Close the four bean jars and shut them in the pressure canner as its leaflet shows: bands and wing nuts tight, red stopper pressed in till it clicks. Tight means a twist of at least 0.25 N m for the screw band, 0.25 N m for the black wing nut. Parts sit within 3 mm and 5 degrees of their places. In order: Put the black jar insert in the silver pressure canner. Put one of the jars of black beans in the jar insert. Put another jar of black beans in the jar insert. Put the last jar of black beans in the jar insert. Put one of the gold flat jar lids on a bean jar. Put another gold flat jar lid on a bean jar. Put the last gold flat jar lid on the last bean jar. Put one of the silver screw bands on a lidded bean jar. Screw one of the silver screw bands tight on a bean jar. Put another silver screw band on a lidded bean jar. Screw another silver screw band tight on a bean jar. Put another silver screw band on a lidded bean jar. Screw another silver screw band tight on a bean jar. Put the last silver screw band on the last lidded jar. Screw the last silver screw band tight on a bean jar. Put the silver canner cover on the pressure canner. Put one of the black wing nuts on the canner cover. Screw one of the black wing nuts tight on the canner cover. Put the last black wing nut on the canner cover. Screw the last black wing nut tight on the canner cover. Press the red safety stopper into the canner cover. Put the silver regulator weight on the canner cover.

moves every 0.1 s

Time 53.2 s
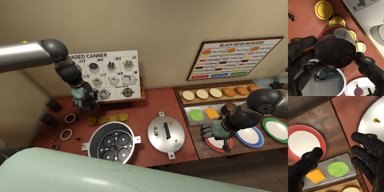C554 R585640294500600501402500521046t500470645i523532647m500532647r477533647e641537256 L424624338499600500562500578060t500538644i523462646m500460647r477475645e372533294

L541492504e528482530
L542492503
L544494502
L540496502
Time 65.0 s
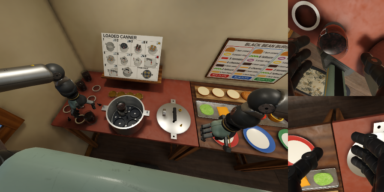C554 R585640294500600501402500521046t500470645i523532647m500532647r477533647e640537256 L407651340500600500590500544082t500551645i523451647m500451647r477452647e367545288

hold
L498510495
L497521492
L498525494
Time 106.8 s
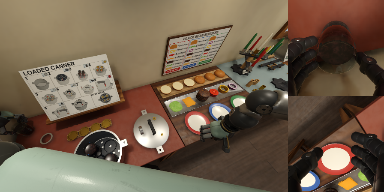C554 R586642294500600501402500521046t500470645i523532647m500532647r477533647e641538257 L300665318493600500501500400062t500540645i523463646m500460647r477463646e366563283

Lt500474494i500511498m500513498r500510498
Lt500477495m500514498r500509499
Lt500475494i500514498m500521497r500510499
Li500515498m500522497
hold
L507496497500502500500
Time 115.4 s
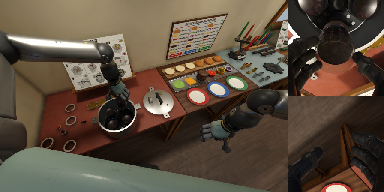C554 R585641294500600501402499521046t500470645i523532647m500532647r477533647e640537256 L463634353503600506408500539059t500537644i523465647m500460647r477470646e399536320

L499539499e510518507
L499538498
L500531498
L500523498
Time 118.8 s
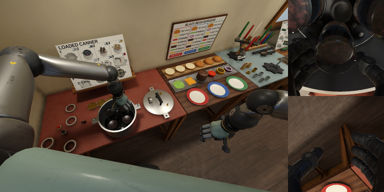C554 R585641294500600501402499521046t500470645i523532647m500532647r477533647e640537256 L463661353503600506408500539066t500541645i523463646m500457647r477468646e404549323

Lt500508500i500489500r500486501
Lt500505500i500494500m500497500r500490501
Lt500502500r500496500
L499499499m500502500
Lm500503500
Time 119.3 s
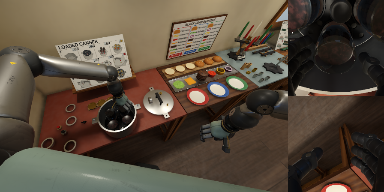C554 R585641294500600501402499521046t500470645i523532647m500532647r477533647e640537256 L463661353503600506408500539078t500547645i523454646m500452647r477455647e404549323

Lm500503500
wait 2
L499480499t500501500i500499500m500499500r500498500
L499463501500497500500
L497463507500483500500
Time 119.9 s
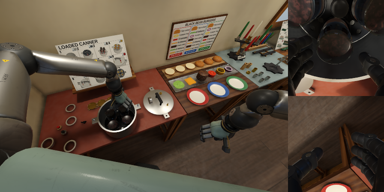C554 R585641294500600501402499521046t500470645i523532647m500532647r477533647e640537256 L463653353503600507407500538076t500547645i523454646m500454647r477454646e402545322

L494474512499469501500
L494485516498462500500e506496503
L494494517499460500500e508501504
L493498517499459500500e507505504
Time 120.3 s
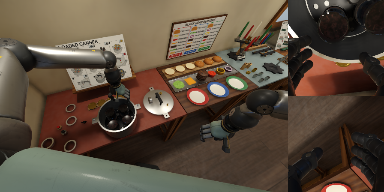C554 R585641294500600501402499521046t500470645i523532647m500532647r477533647e640537257 L460646360500600505401500486077t500547645i523454646m500453647r477453646e403543323

L493498517499459500500e507505505
L493497516499460500500e508506505
L493497516500459499500e507503504
L493497517500459499500e509497504
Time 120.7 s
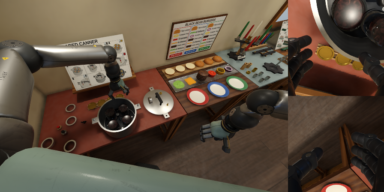C554 R585642294500600501402499521046t500470645i523532647m500532647r477533647e640537256 L457646367498600503429500430077t500547645i523454646m500453647r477453646e405546324

L493498517500460499500e509498505
L493498516500459499500e508500504
L494496516500459499500e510498504
L493496517500460499500e510501504
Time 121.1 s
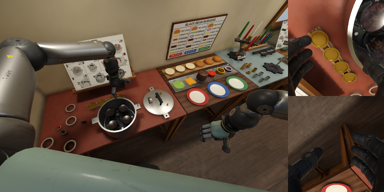C554 R585641294500600501402499521046t500470645i523532647m500532647r477533647e640537256 L455645374498600501476501403077t500547645i523454646m500453647r477453646e409544325

L493497516501461499500e507505503
L494498513501465499500
L495498510501473500500
L496499505500485500500
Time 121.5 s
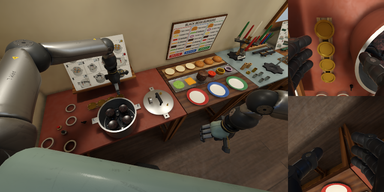C554 R585641294500600501402499521046t500470645i523532647m500532647r477533647e640537256 L452644381499600501535501406077t500547645i523454646m500453647r477453646e411546326

hold
hold
hold
L500499499501500500500t500490500i500491500m500490500r500491500
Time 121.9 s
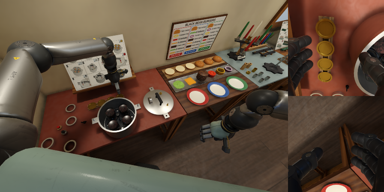C554 R585641294500600501402499521046t500470645i523532647m500532647r477533647e640537256 L452644382500600500539501408077t500547645i523454646m500453647r477453646e411547326

Lt500484500i500490500m500489499
Li500491500m500489499r500491500
Li500493500m500492500r500493500
Lm500494500
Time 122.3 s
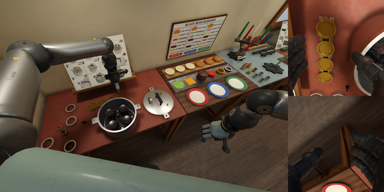C554 R585641294500600501402499521046t500470645i523532647m500532647r477533647e640537256 L452644382500600501539501408074t500535645i523445647m500443646r477445647e411547326

Lm500496500
hold
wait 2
L511508498500502500500
L523517498500503500500
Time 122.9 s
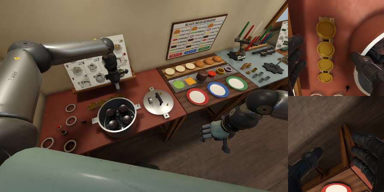C554 R585641294500600501402500521046t500470645i523532647m500532647r477533647e640537256 L454645382500600501538501407076t500532645i523441647m500438647r477441647e412548327

L529522498500503500500
L530524499500504500500
L529530500
L524534502
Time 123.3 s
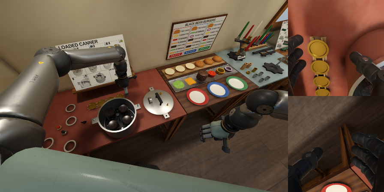C554 R585641294500600501402499521046t500470645i523532647m500532647r477533647e640537256 L467657382499600500533501406076t500532645i523441647m500438647r477441647e424555330

L509537507501498500500
L492537511501496500500e523522499
L478530511501496500500
L471519508501497500500
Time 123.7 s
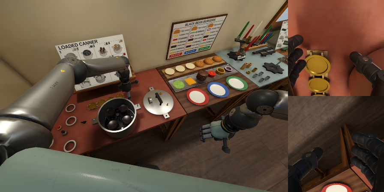C554 R585641293499600501402499521046t500470645i523532647m500532647r477533647e640537256 L465672387499600501537501407076t500532645i523441647m500438647r477441647e433564329

L469510502
L470503499
L473500497
L478500497
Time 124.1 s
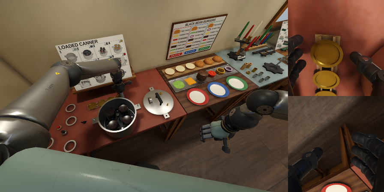C554 R585641293500600501402499521046t500470645i523532647m500532647r477533647e640537256 L453675387499600501538501408076t500532645i523441647m500438647r477441647e426566328

L487500498
hold
hold
hold
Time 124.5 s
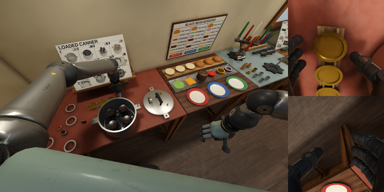C554 R585641294500600501402499521046t500470645i523532647m500532647r477533647e640537256 L450676387499600501538501408076t500532645i523441647m500438647r477441647e424566328

Li500506500m500503500r500506500
hold
Lr500506500
hold
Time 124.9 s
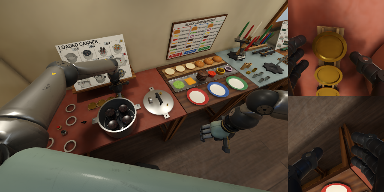C554 R585641294500600501402499521046t500470645i523532647m500532647r477533647e640537256 L450676387499600501538502408074t500532645i523447647m500441646r477447647e424566328

hold
hold
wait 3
L499507498t500499500
L499514498
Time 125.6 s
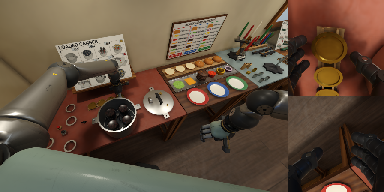C554 R585641294500600501402499521046t500470645i523532647m500532647r477533647e640537256 L450677387499600501538502408074t500532645i523447647m500441646r477447647e424566328

L500516498
L500513498
L499508498
hold
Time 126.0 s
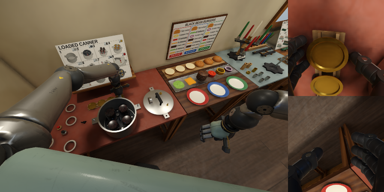C554 R585641294500600501402499521046t500470645i523532647m500532647r477533647e640537256 L450683387499600501538501408073t500531645i523447647m500441647r477447647e427571327

hold
hold
L499499498500499499500t500497499i500502500m500502500r500502500
hold
L499499498500500500500i500502500m500502500r500502500
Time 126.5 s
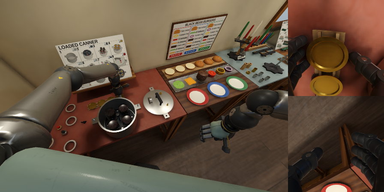C554 R585641294500600501402499521046t500470645i523532647m500532647r477533647e640537256 L450683387500600501539501408070t500530645i523448647m500442646r477448647e427571327

Lt500498500i500502500m500502500r500502500
Li500502500m500502500r500502500
Li500502500m500502500r500502500
L500499499t500498500i500502500m500502500r500502500
Li500502500m500502500r500502500
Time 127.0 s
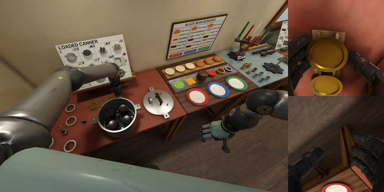C554 R585641294500600501402499521046t500470645i523532647m500532647r477533647e640537256 L450683387499600501539501408066t500528645i523450647m500444646r477451647e427571327

Li500502500r500502500
Li500502500r500502500
Lt500499500i500502500r500502500
Li500502500r500502500
Li500502500
hold
L499500498
Lt500499500
